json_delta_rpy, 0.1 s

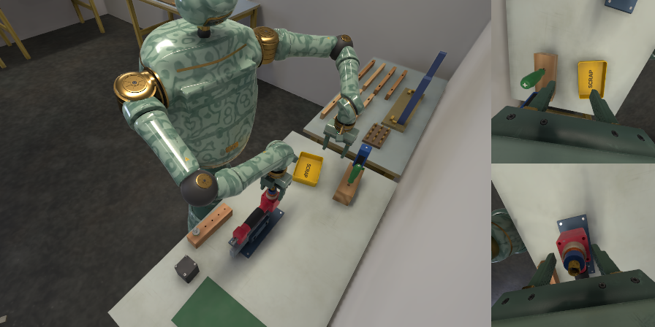R 341 27 168, -2 -1 -100, 98 17 -2, 68. L 394 313 239, 2 -1 -100, -98 -19 -2, 66. Base. Camera 682 -433 968, -48 45 -75, 67 74 2

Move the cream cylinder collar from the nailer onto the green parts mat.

{"right": {"position": {"x": -0.5, "y": -0.7, "z": -0.5}, "grip": 0.35}}
